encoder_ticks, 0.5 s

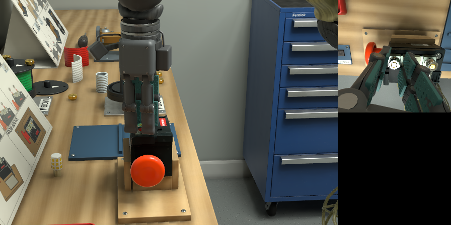R joints 141 2 30 86 -22 -62 73, 793 11 148, 0 0 -100, -63 -78 0, 25. Torso joints 523. Camera 1191 810 525, -46 -81 -38, -87 49 0
3656,2071,2384,3026,1798,1347,2877,25,523

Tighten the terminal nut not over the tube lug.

3631,2112,2441,3024,1724,1323,2659,25,522
